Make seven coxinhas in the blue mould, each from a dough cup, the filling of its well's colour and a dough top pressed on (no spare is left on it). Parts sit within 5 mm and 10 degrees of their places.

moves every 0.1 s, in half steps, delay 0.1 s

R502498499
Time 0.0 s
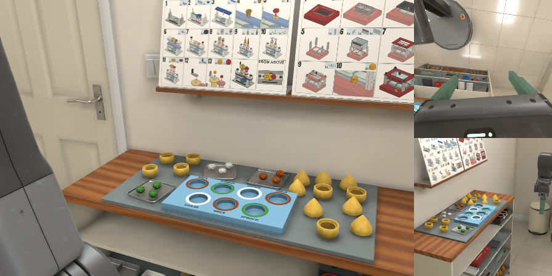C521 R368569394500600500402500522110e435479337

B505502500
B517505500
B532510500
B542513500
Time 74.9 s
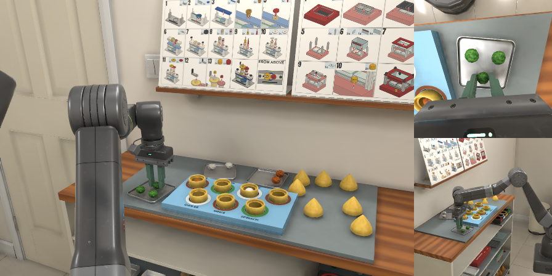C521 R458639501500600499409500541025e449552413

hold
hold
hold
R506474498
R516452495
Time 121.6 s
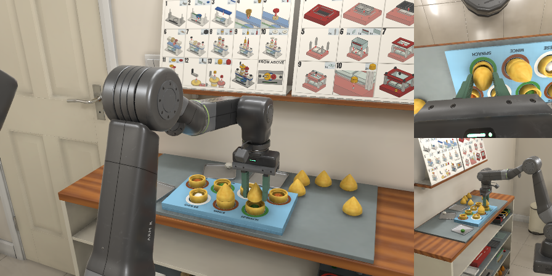C521 R530627457500600499409500542041e476540388

R499512498
R498524497502500499519
R498518497
hold
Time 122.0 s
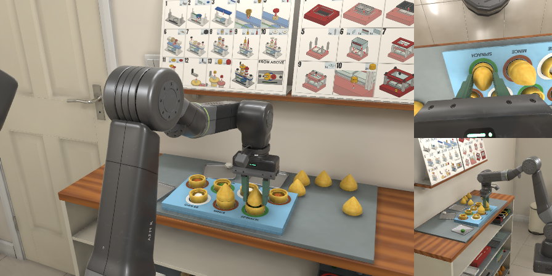C521 R530630457500600500409500542041e476540389

hold
hold
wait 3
R499476498
R502448499502500499500
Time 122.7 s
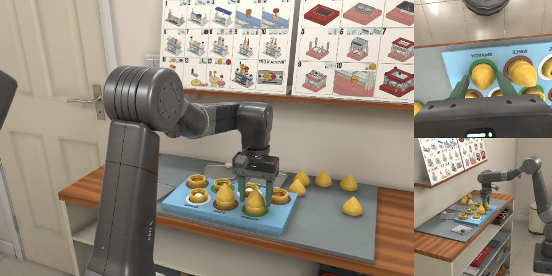C521 R530631457500600500409500542060e476540389

R513424499503500498500
R531418500503500498500
R561442499504500500500
R590478500
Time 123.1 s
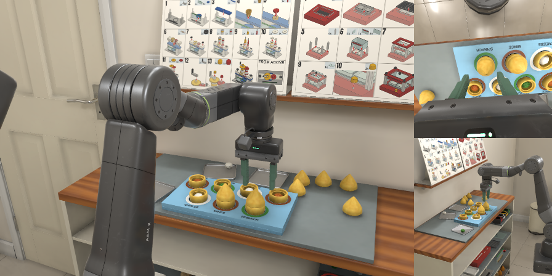C521 R533617457501600502409500541060e475539386

R604506500503500498500
R607520501
R606524499503500498500
R604526500503500498500
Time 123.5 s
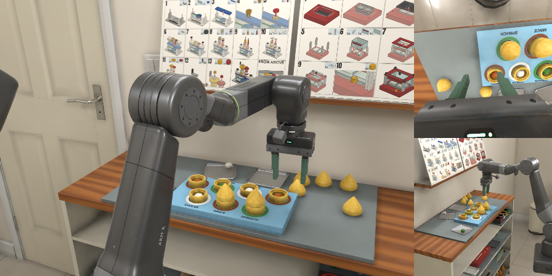C521 R555616457502600504409500541060e487544392

R604524500505500497500
R603524498
R600526501505502497500
R591528501
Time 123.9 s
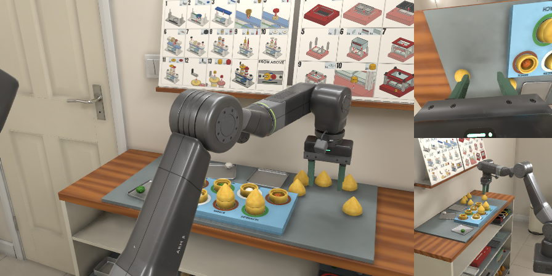C521 R578622457502600507409499541060e502555398

R569528501503500498500
R546528502
R522514500
R504502500
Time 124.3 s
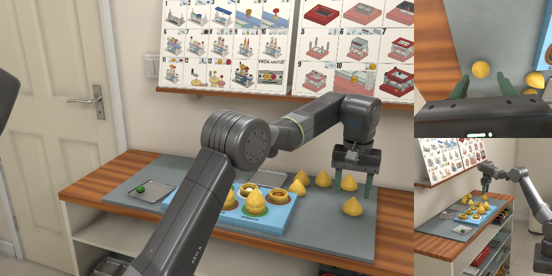C521 R594628458503600509409499542060e514565403

hold
hold
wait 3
R496498498
hold
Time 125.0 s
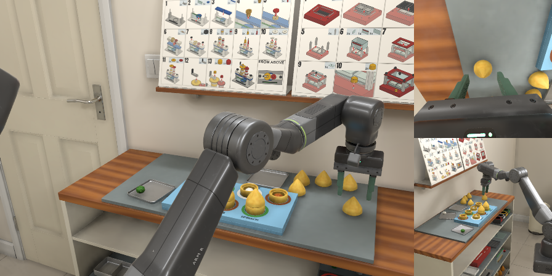C521 R595629458504600509409500542060e514566403

hold
hold
R498520501
R500544504501500497497
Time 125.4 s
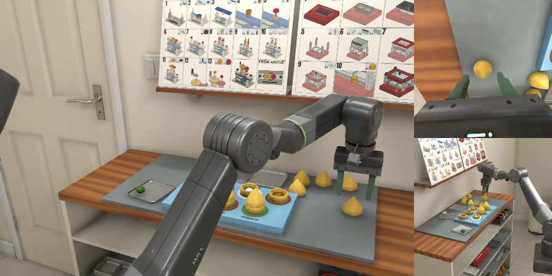C521 R595629458504600509409500542060e514566403

R500554504
R499546503
R498526501
hold
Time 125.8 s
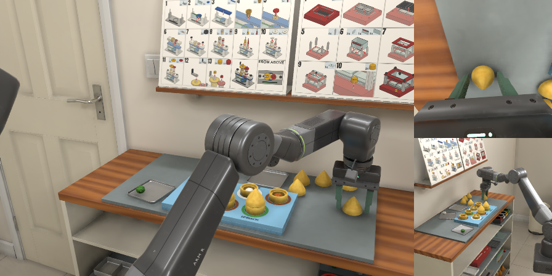C521 R595640459505599509409500542060e515567404

hold
hold
R499498498500500500497
hold
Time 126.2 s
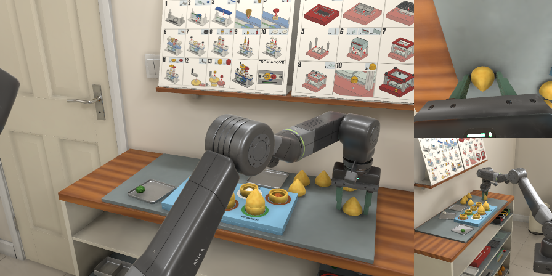C521 R595640459505599509409500542054e515567404

R499498498500500500497
hold
R497498499500500500497
hold
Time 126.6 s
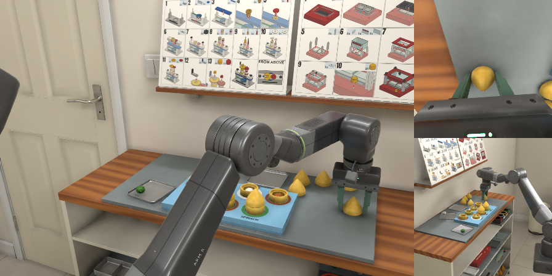C521 R596641459505599509409500542051e515568404

hold
R497498499502500499497
hold
R499498498500500500497
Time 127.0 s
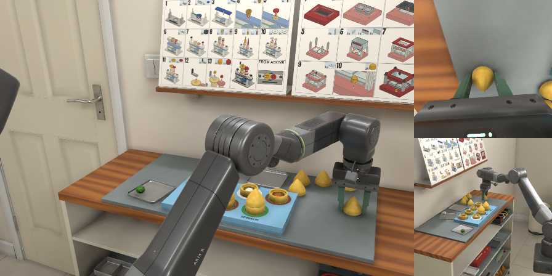C521 R595641459505599510409500542047e515567404

hold
R499498498500500500497
hold
hold
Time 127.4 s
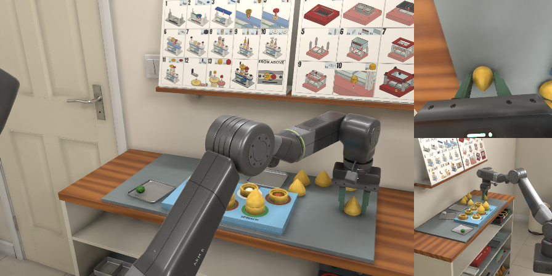C521 R596641459505599510409500542044e515568404

R485482502
R468466506500500500497
R444460512500498500496
R423464516500500500508
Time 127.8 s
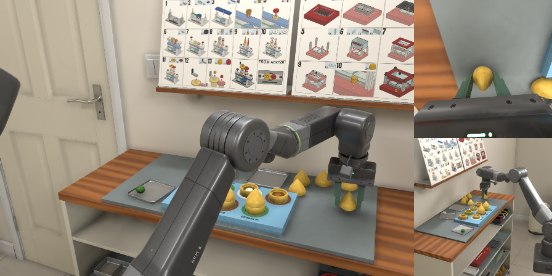C521 R591636460505599510409500542042e513565404

R409468520500500500500
R402472522500500500508
R402476522
R402474522
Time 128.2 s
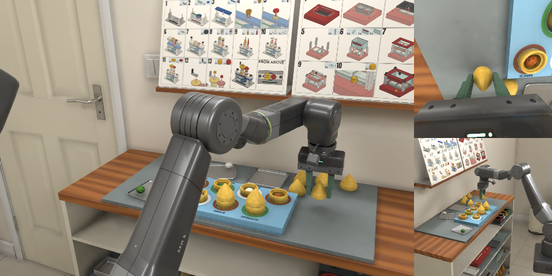C521 R571630465505599509409501541041e500555401

R406476520
R413482520501500502508
R431492515
R452502509
